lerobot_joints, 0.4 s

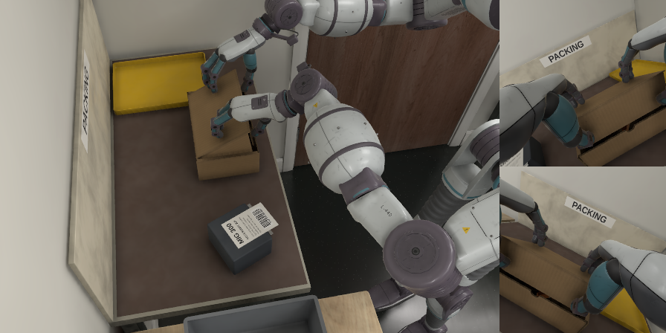R joints -20 37 32 117 52 -51 4, 469 -558 933, 29 12 -95, 95 -17 27, 72, tips 22 11 153, 30 100 154, 6 106 154. L joints 66 -2 -94 96 7 -74 88, 512 -395 937, 19 -25 -95, -91 33 -27, 72, tips 22 -13 153, 30 -104 155, 6 -106 154. Torso joints 565. Base. Camera 835 374 1888, -25 -55 -80, -91 42 0
{"right_j1.pos": -19.5, "right_j2.pos": 36.6, "right_j3.pos": 32.3, "right_j4.pos": 117.0, "right_j5.pos": 52.2, "right_j6.pos": -50.6, "right_j7.pos": 3.7, "right_grip.pos": 60, "right_thumb_x.pos": 21.6, "right_thumb_y.pos": 10.8, "right_thumb_z.pos": 153.2, "right_index_x.pos": 29.9, "right_index_y.pos": 100.1, "right_index_z.pos": 154.3, "right_middle_x.pos": 5.8, "right_middle_y.pos": 106.0, "right_middle_z.pos": 154.1, "left_j1.pos": 66.0, "left_j2.pos": -2.1, "left_j3.pos": -93.8, "left_j4.pos": 95.9, "left_j5.pos": 7.3, "left_j6.pos": -73.9, "left_j7.pos": 88.0, "left_grip.pos": 60, "left_thumb_x.pos": 21.9, "left_thumb_y.pos": -12.8, "left_thumb_z.pos": 152.8, "left_index_x.pos": 30.0, "left_index_y.pos": -103.8, "left_index_z.pos": 154.8, "left_middle_x.pos": 5.6, "left_middle_y.pos": -106.0, "left_middle_z.pos": 154.4, "t1.pos": 564.9, "forward.pos": 0.0, "left.pos": 0.0, "turn_left.pos": 0.0}

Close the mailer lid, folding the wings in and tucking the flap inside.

{"right_j1.pos": -20.5, "right_j2.pos": 34.7, "right_j3.pos": 32.4, "right_j4.pos": 116.6, "right_j5.pos": 52.6, "right_j6.pos": -46.7, "right_j7.pos": 1.0, "right_grip.pos": 44, "right_thumb_x.pos": 21.6, "right_thumb_y.pos": 16.0, "right_thumb_z.pos": 153.2, "right_index_x.pos": 30.0, "right_index_y.pos": 95.3, "right_index_z.pos": 154.3, "right_middle_x.pos": 5.8, "right_middle_y.pos": 102.0, "right_middle_z.pos": 154.1, "left_j1.pos": 64.6, "left_j2.pos": -1.8, "left_j3.pos": -94.8, "left_j4.pos": 96.0, "left_j5.pos": 2.7, "left_j6.pos": -73.4, "left_j7.pos": 89.5, "left_grip.pos": 42, "left_thumb_x.pos": 21.5, "left_thumb_y.pos": -20.0, "left_thumb_z.pos": 152.8, "left_index_x.pos": 30.1, "left_index_y.pos": -98.6, "left_index_z.pos": 154.8, "left_middle_x.pos": 5.6, "left_middle_y.pos": -101.7, "left_middle_z.pos": 154.3, "t1.pos": 564.6, "forward.pos": 0.0, "left.pos": 0.0, "turn_left.pos": 0.0}
